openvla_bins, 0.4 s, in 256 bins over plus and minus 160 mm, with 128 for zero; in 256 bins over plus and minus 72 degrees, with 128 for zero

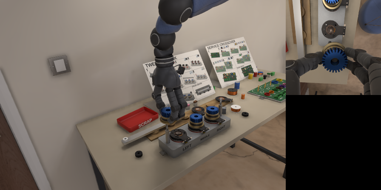R 90 64 678, 11 91 40, 52 29 -80, 43, tips 0 -32 176, 15 33 178, -15 33 178. Base. Camera 1382, -11 -91 -40

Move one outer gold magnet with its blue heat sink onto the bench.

96 205 116 128 128 128 48 128 128 128 128 128 128 128 128 128 128 128 128
